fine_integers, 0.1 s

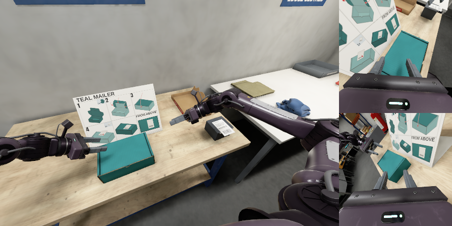R 534 -204 195, 24 86 -45, 70 -47 -54, 44. L 557 138 152, 28 -70 -65, -91 -42 5, 60. Base. Head -21 41. Camera 135 -31 633, 70 -27 -66, -36 -93 0
53383,-20424,19452,-20069,-6819,-7319,4412,55671,13845,15222,21057,-13149,9183,6030,0,0,0,-3650,7182

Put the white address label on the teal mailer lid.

54365,-22420,19585,-19410,-5956,-6531,4114,55666,13854,15219,21032,-13152,9194,6029,1,-11,1,-3641,7199
